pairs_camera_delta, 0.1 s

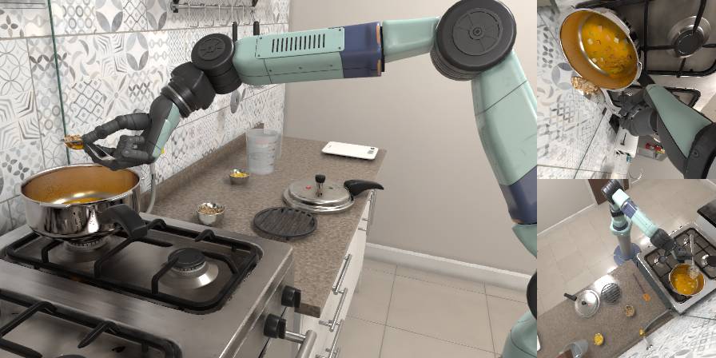R -274 -56 700, -90 14 -42, -1 94 33, 0, tips 15 41 124, 23 53 125, 6 54 125, -10 43 56, -22 42 51. Camera 573, 4 -93 -36

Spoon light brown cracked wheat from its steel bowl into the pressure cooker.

position x=-7 y=-9 z=-11 rotation rx=-11.0 ry=-0.5 rz=-0.7 thumb thumb_x=+2 thumb_y=+13 thumb_z=-5 index index_x=-2 index_y=-10 index_z=-4 middle middle_x=+0 middle_y=-3 middle_z=-2 ring ring_x=+0 ring_y=-1 ring_z=+0 little little_x=+1 little_y=+0 little_z=+0
